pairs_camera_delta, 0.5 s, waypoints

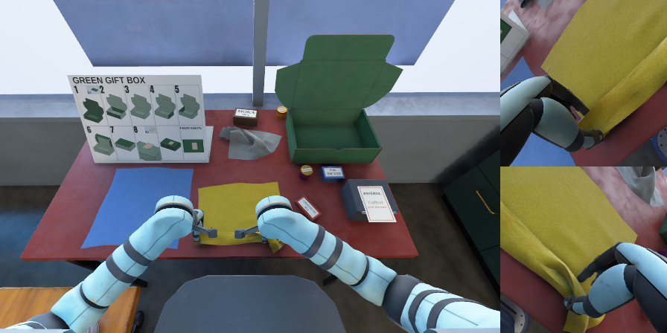R 40 197 642, 0 83 56, -1 -56 83, 14, tips 13 21 105, 13 58 105, 5 37 62. L -145 197 640, 1 83 56, 1 56 -83, 14, tips 12 -21 104, 13 -58 105, 6 -36 62. Base. Head 0 52. Camera 1464, 0 -58 -81

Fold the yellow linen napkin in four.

R: position x=+0 y=-29 z=-23 rotation rx=+6.6 ry=-3.4 rz=-3.0 grip=-4 thumb thumb_x=+0 thumb_y=+2 thumb_z=+0 index index_x=-1 index_y=-2 index_z=+0 middle middle_x=+0 middle_y=+0 middle_z=-1 | L: position x=+0 y=-29 z=-23 rotation rx=+7.2 ry=+3.0 rz=+3.0 grip=-5 thumb thumb_x=+0 thumb_y=-1 thumb_z=+0 index index_x=+1 index_y=+2 index_z=+0 middle middle_x=+0 middle_y=+0 middle_z=+0 | base forward=+0 left=+0 turn_left=+0.0
